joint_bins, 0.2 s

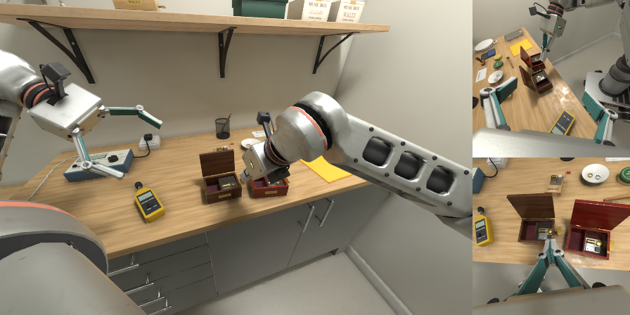R joints 94 2 -70 105 -146 100 11, 492 178 113, 32 51 -80, 84 -54 0, 0. L joints -8 66 67 128 -87 114 -86, 353 384 224, 37 -72 -58, -92 -18 -36, 144. Torso joints 215. Camera 166 41 417, 74 38 -56, 46 -89 0

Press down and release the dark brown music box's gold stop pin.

125 122 125 118 126 122 127 0 128 128 128 128 128 128 128 255 128
